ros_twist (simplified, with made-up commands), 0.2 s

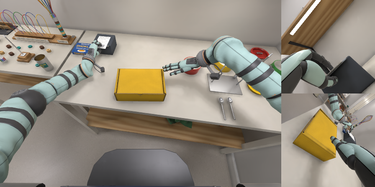R 497 -191 107, 8 -3 -100, 34 94 0, 24, tips 47 87 62, 23 120 82, 3 129 86. L 745 245 73, 84 -13 -53, -52 8 -85, 16, tips 13 -24 105, 18 -53 105, 4 -53 105. Base. Head 0 52. Camera 124 0 551, 53 0 -85, 0 -100 0

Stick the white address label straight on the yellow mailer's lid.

right_twist: {linear: {x: 0.000, y: 0.000, z: 0.000}, angular: {x: 0.00, y: 0.00, z: 0.00}}
right_gripper: {position: 0.024}
right_thumb: {thumb_x: 0.000, thumb_y: 0.000, thumb_z: 0.000}
right_index: {index_x: 0.000, index_y: 0.000, index_z: 0.000}
right_middle: {middle_x: 0.000, middle_y: 0.000, middle_z: 0.000}
left_twist: {linear: {x: 0.000, y: 0.000, z: 0.000}, angular: {x: 0.00, y: 0.00, z: 0.00}}
left_gripper: {position: 0.009}
left_thumb: {thumb_x: 0.000, thumb_y: -0.011, thumb_z: 0.000}
left_index: {index_x: 0.000, index_y: 0.008, index_z: 0.000}
left_middle: {middle_x: 0.000, middle_y: 0.007, middle_z: 0.000}
cmd_vel: {linear: {x: 0.000, y: 0.000}, angular: {z: 0.00}}
head: {pan: 0.00, tilt: 0.00}
